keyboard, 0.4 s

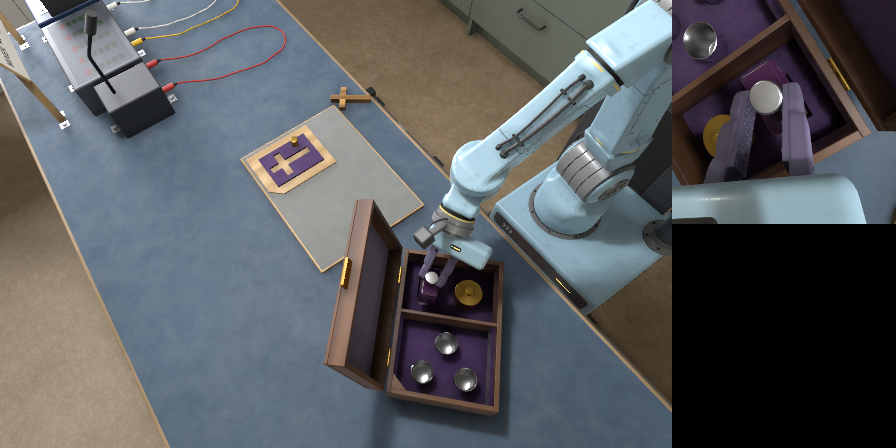R 103 787 295, -39 70 -60, -84 0 55, 22. Camera 890, -7 89 45, 100 7 0

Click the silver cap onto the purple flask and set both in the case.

> a1 f6 w1 x10
